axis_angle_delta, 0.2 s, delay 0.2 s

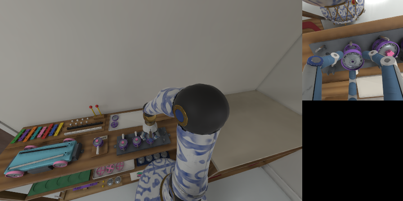R 363 62 866, -1 1 -100, 64 77 0, 50, tips 0 -33 147, 28 17 147, -30 17 146. Base. Camera 22 132 1486, 73 -17 -66, -22 -98 0

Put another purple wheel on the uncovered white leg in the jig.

position: 0.0 0.0 -1.4; gripper: 3.6; thumb: 0.0 0.7 -0.2; index: -1.0 -0.6 -0.3; middle: 0.9 -0.5 -0.2
base: 0.0 0.0 0.0
